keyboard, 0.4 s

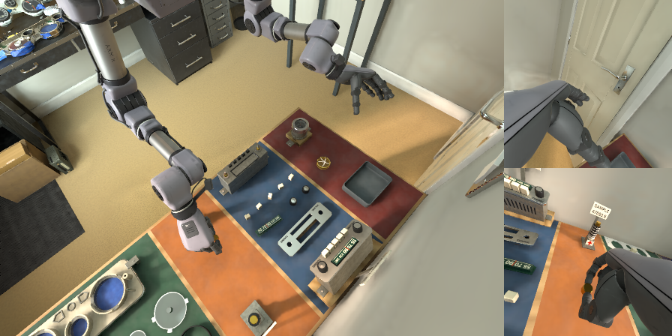R -161 723 179, 17 98 5, 31 0 -95, 6, tips 15 30 108, 22 59 109, 5 43 69, -11 41 61, -27 39 55. L 316 587 542, 38 58 -72, -89 1 -46, 96, tips 15 12 123, 26 -105 124, 5 -106 125, -16 -106 122, -40 -102 103. Base. Camera 778, -7 87 49, 100 8 0

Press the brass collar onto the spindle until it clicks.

R> a44 r50 w39 x3
